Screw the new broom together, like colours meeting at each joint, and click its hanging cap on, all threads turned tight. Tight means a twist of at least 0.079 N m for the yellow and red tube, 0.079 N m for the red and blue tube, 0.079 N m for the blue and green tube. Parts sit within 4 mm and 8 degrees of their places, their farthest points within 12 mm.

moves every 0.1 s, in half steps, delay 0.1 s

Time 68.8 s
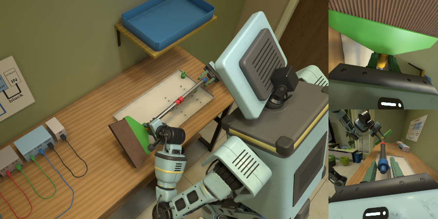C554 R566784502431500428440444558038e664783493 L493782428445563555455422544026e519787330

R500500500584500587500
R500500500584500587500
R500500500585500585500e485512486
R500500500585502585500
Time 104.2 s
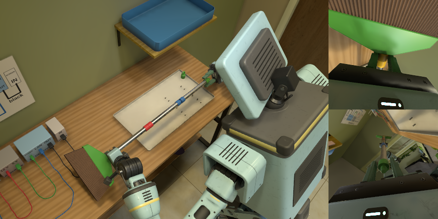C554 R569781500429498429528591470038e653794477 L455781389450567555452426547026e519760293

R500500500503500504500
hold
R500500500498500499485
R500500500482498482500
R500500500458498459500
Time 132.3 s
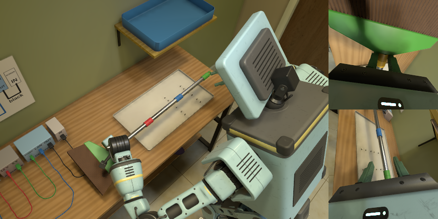C554 R578771497411544490456422545055e703759496 L460790404476592532434461564026e501757316

L567514590497500487500
L567516590496502487500
L568516588496502487500
L568516588495502488500
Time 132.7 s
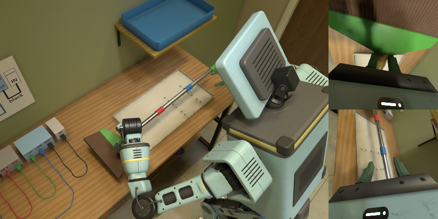C554 R578771497411544490456422545055e703759496 L474793423483595526432469566026e500766336

L566520591495500488500
L567524594495500488500
L568524592497500487500
L565524589496502489500
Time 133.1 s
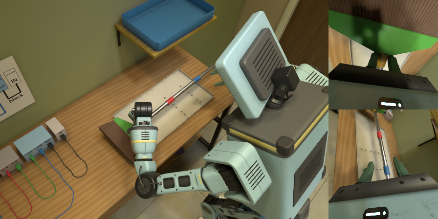C554 R578771497411544490456422545055e703759496 L488799443489597520430478568026e503771358

L561524589496502489500e527500594
L560524586495502488500e529494593
L559524583496500489500e534494589
L558528581496500489500e538494584
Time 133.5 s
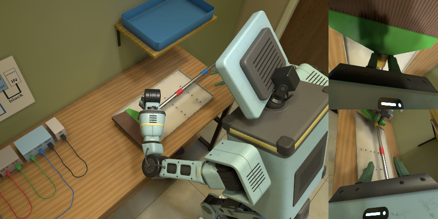C554 R578771497411544490456422545055e703759496 L499803459495599515429486569026e507771374

L548528569498500490500e537494570
L538532553499500493500e532496552
L526536533e523504530
L515536519e515508514
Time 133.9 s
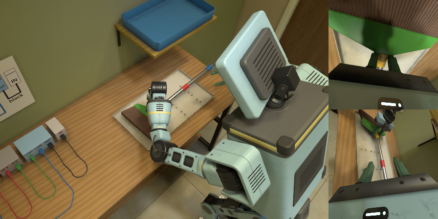C554 R578771497411544490456422545055e703759496 L509812473499599511428492569026e517770390

L508534506
L502528501
L500520500
L500510500502500496500
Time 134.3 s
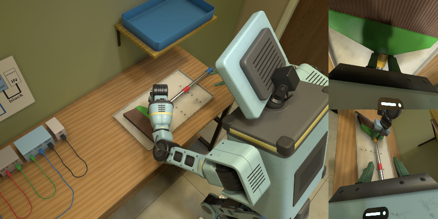C554 R578771497411544490456422545055e703759496 L510818474499599512429491569026e518772391

L503506499
hold
hold
hold
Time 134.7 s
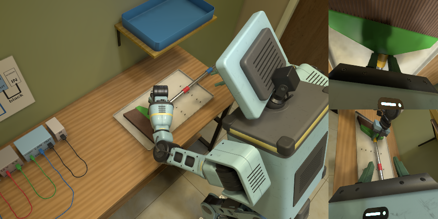C554 R578771497411544490456422545055e703759496 L510818474498599513429490569026e518772390

L500498500504500497500
hold
hold
hold
L500500500498500499518
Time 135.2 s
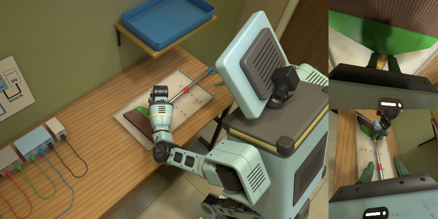C554 R578771497411544490456422545055e703759496 L510818474498599513429490569026e518772390

hold
L500500500
hold
hold
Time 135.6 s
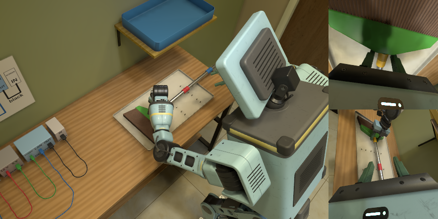C554 R578771497411544490456422545055e703759496 L510818474499599512429490569044e519772390

L503500499498500499500
L503492499496500498504
L503472499
L504452493504500504505
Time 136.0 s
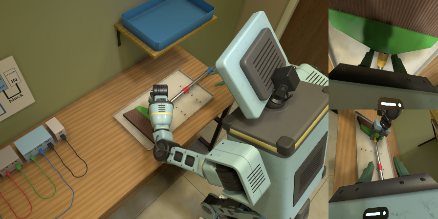C554 R578771497411544490456422545055e703759496 L510816474499599511429492569048e518771391

L506438474513500511500
L508434453520500519508
L507436437526500524500
L509442428527500527500e471522407
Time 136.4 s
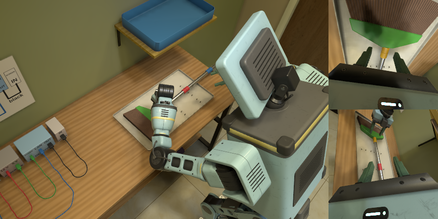C554 R578771497411544490456422545055e703759496 L512802465487596524431473567061e513775378

L511444425529500528504e472514408
L511446429527500527500
L509458442522500522500
L505474464513500513500
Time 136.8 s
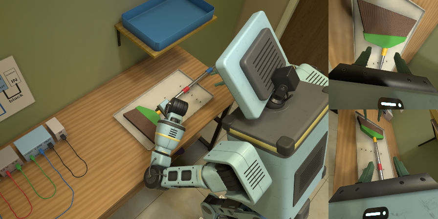C554 R578771497411544490456422545055e703759496 L514791451469585542438448559065e509778360

L503490486
hold
L500500500500500500500
L500500500
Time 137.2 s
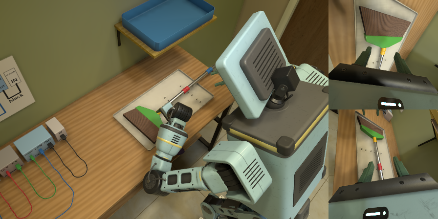C554 R578771497411544490456422545055e703759496 L514790449467584544439446558065e509778358

hold
hold
hold
hold
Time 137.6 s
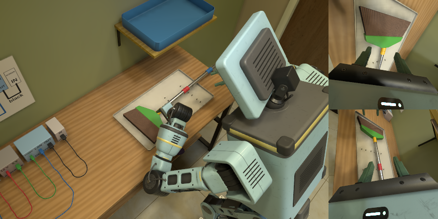C554 R578771497411544490456422545055e703759496 L514790449467583544439445558065e509778358

hold
hold
hold
hold
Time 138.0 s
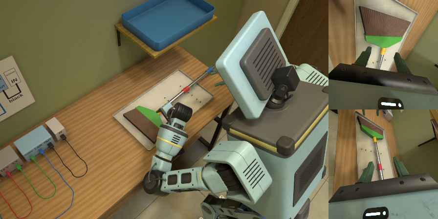C554 R578771497411544490456422545055e703759496 L514790449467584544439446558065e509778358

done
